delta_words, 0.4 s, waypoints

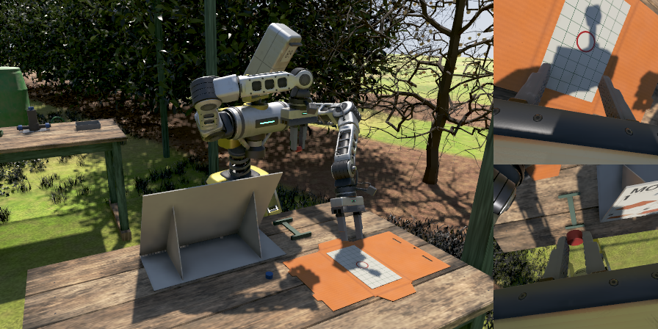R 165 319 1152, 0 100 0, -87 0 -50, 20. L 333 582 1043, 10 88 -46, -78 -21 -58, 67. Base. Camera 647, 0 32 95, 100 -1 0

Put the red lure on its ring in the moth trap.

R right 0 close 2 L left 37 down 22 away 46 tipaway 16 cw 10 tipright 3 B500500500
